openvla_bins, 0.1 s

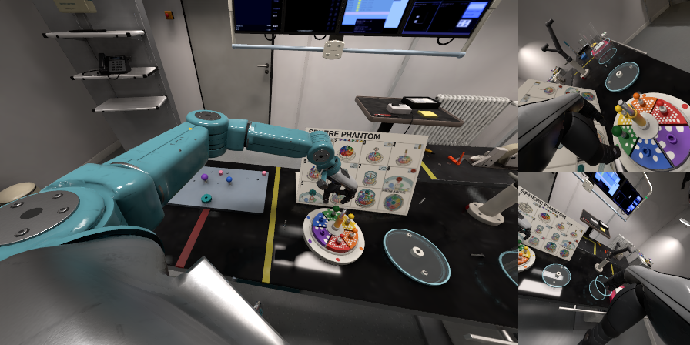R 474 152 45, 0 74 67, 63 -52 58, 96, tips 15 -12 123, 21 106 124, 4 106 125. L 253 93 571, -4 74 67, -100 -2 -3, 25, tips 15 -19 125, 15 -75 126, 6 -43 72. Base. Head 39 42. Camera 570, 0 -74 -67

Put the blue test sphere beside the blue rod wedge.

128 128 128 128 128 128 255 128 128 128 128 128 128 128 128 128 112 120 134 128 126 125 67 128 128 128 128 128 128 128 128 128 128 128 128 128 128
